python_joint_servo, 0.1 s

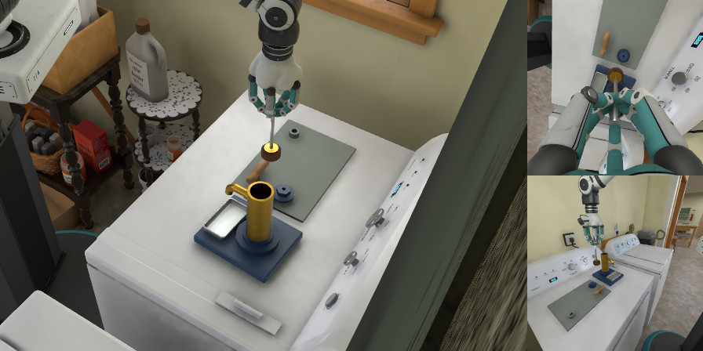R joints 3 38 81 0 61 53, 682 -36 306, 0 0 -100, 55 -83 0, 1, tips 0 -9 143, 9 -3 143, 5 6 143, -5 6 143, -8 -3 143. Torso joints 918. Base. Camera 791 -1041 1190, -8 68 -73, 98 17 5
arm.servo_j([0.061, 0.657, 1.419, 0.003, 1.061, 0.923])
arm.gripper.move(0.001)
arm.move_thumb(0.000, -0.009, 0.143)
arm.move_index(0.009, -0.003, 0.143)
arm.move_middle(0.005, 0.006, 0.143)
arm.move_ring(-0.005, 0.006, 0.143)
arm.move_little(-0.008, -0.003, 0.143)
torso.move(0.918)
base.move(0.000, 0.000, 0.000)

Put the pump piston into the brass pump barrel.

arm.servo_j([0.131, 0.640, 1.375, 0.003, 1.124, 0.687])
arm.gripper.move(0.020)
arm.move_thumb(0.000, 0.011, 0.128)
arm.move_index(-0.020, 0.006, 0.117)
arm.move_middle(-0.012, -0.018, 0.118)
arm.move_ring(0.014, -0.018, 0.117)
arm.move_little(0.022, 0.008, 0.116)
